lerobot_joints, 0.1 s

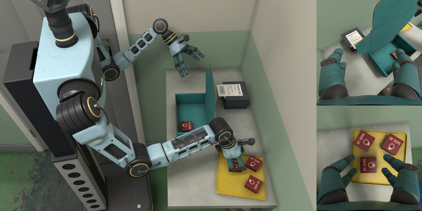R joints 22 9 -10 81 2 -78 114, 592 -259 74, 42 -11 -90, -27 -96 0, 62, tips 19 -39 131, 19 39 131, -19 39 131, -19 -39 131. L joints 6 -1 11 119 38 -92 45, 507 168 217, 53 -56 -64, -72 -69 0, 112, tips 19 66 131, 19 -66 131, -19 -66 131, -19 66 131. Torso joints 844. Base. Camera 235 -720 1051, 7 63 -77, 98 -17 -5
{"right_j1.pos": 21.7, "right_j2.pos": 9.0, "right_j3.pos": -10.2, "right_j4.pos": 81.3, "right_j5.pos": 1.8, "right_j6.pos": -77.6, "right_j7.pos": 114.3, "right_grip.pos": 55, "right_thumb_x.pos": 18.6, "right_thumb_y.pos": -39.3, "right_thumb_z.pos": 130.9, "right_index_x.pos": 18.6, "right_index_y.pos": 38.8, "right_index_z.pos": 130.9, "right_middle_x.pos": -18.6, "right_middle_y.pos": 38.6, "right_middle_z.pos": 130.6, "right_ring_x.pos": -18.6, "right_ring_y.pos": -38.8, "right_ring_z.pos": 130.9, "left_j1.pos": 5.9, "left_j2.pos": -1.1, "left_j3.pos": 10.8, "left_j4.pos": 118.5, "left_j5.pos": 38.2, "left_j6.pos": -91.7, "left_j7.pos": 45.2, "left_grip.pos": 100, "left_thumb_x.pos": 18.6, "left_thumb_y.pos": 66.0, "left_thumb_z.pos": 131.1, "left_index_x.pos": 18.6, "left_index_y.pos": -66.1, "left_index_z.pos": 131.0, "left_middle_x.pos": -18.6, "left_middle_y.pos": -66.1, "left_middle_z.pos": 131.0, "left_ring_x.pos": -18.6, "left_ring_y.pos": 66.0, "left_ring_z.pos": 131.1, "t1.pos": 844.5, "forward.pos": 0.0, "left.pos": 0.0, "turn_left.pos": 0.0}

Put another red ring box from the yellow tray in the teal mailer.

{"right_j1.pos": 22.4, "right_j2.pos": 8.7, "right_j3.pos": -10.4, "right_j4.pos": 78.8, "right_j5.pos": 1.6, "right_j6.pos": -75.9, "right_j7.pos": 114.4, "right_grip.pos": 56, "right_thumb_x.pos": 18.6, "right_thumb_y.pos": -39.1, "right_thumb_z.pos": 130.2, "right_index_x.pos": 18.6, "right_index_y.pos": 39.1, "right_index_z.pos": 130.9, "right_middle_x.pos": -18.6, "right_middle_y.pos": 38.9, "right_middle_z.pos": 130.6, "right_ring_x.pos": -18.6, "right_ring_y.pos": -39.2, "right_ring_z.pos": 130.9, "left_j1.pos": 5.9, "left_j2.pos": -1.1, "left_j3.pos": 10.7, "left_j4.pos": 118.5, "left_j5.pos": 38.2, "left_j6.pos": -91.7, "left_j7.pos": 45.2, "left_grip.pos": 100, "left_thumb_x.pos": 18.6, "left_thumb_y.pos": 66.1, "left_thumb_z.pos": 131.0, "left_index_x.pos": 18.6, "left_index_y.pos": -66.2, "left_index_z.pos": 131.0, "left_middle_x.pos": -18.6, "left_middle_y.pos": -66.2, "left_middle_z.pos": 131.0, "left_ring_x.pos": -18.6, "left_ring_y.pos": 66.2, "left_ring_z.pos": 131.0, "t1.pos": 844.5, "forward.pos": 0.1, "left.pos": 0.1, "turn_left.pos": 0.0}
